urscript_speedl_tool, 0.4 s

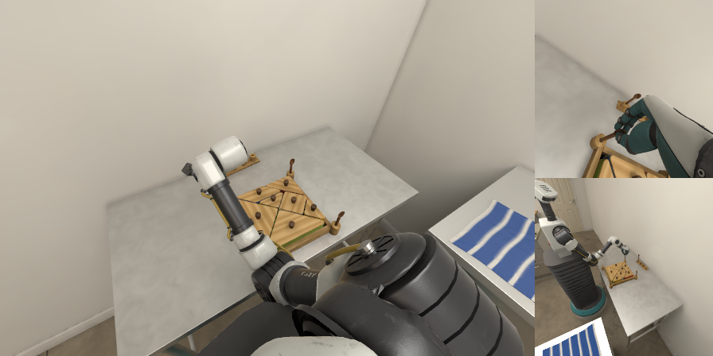R -149 529 497, 0 100 4, -43 -4 90, 0, tips 15 38 124, 25 52 125, 6 54 125, -10 43 55, -22 42 51. Base. Head -40 46. Camera 1530, 0 72 69, 100 0 0

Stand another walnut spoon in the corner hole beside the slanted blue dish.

speedl(in_tool([0.001, 0.001, 0.020, 0.00, 0.00, 0.00]), a=5)
rq_move(255)
set_thumb([0.000, 0.000, 0.000])
set_index([0.000, 0.000, 0.000])
set_middle([0.000, 0.000, 0.000])
set_ring([0.000, 0.000, 0.000])
set_little([0.000, 0.000, 0.000])
set_base([0.000, 0.000, 0.000])
set_head([0.00, 0.00])
